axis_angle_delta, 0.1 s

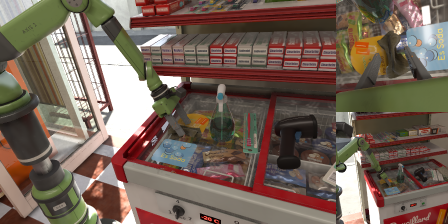R 522 166 25, 47 -4 -88, -7 -100 0, 60. Camera 707 -466 488, -30 80 -51, 95 28 -13

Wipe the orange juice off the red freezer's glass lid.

position: -1.4 0.1 3.3; gripper: 6.7
